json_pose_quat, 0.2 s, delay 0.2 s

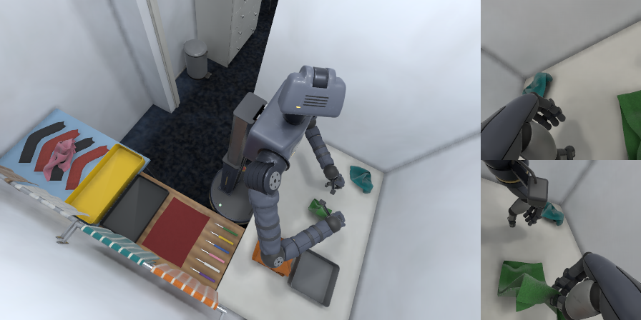R 497 -60 962, 0 0 -100, 62 78 0, 1, tips 16 36 124, 22 53 126, 4 50 127, -13 47 122, -28 49 110. L 470 154 892, 0 0 -100, -90 -43 0, 40, tips 15 -19 124, 21 -75 125, 4 -74 125, -12 -75 122, -28 -77 109. Base. Camera 48 -497 2085, -10 38 -92, 85 51 12
{"right": {"position": [0.497, -0.060, 0.962], "rotation": [0.000, -0.330, -0.944, 0.001], "gripper": 0.001, "thumb": [0.016, 0.036, 0.124], "index": [0.022, 0.053, 0.126], "middle": [0.004, 0.050, 0.127], "ring": [-0.013, 0.047, 0.122], "little": [-0.028, 0.049, 0.110]}, "left": {"position": [0.470, 0.154, 0.892], "rotation": [0.000, -0.846, 0.532, 0.000], "gripper": 0.040, "thumb": [0.015, -0.019, 0.124], "index": [0.021, -0.075, 0.125], "middle": [0.004, -0.074, 0.125], "ring": [-0.012, -0.075, 0.122], "little": [-0.028, -0.077, 0.109]}, "base": [0.000, 0.000, 0.000]}

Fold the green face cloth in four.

{"right": {"position": [0.497, -0.061, 0.982], "rotation": [0.000, -0.345, -0.939, 0.001], "gripper": 0.000, "thumb": [0.023, 0.082, 0.096], "index": [0.018, 0.025, 0.111], "middle": [0.005, 0.034, 0.117]}, "left": {"position": [0.469, 0.154, 0.892], "gripper": 0.041, "middle": [0.004, -0.075, 0.125]}}
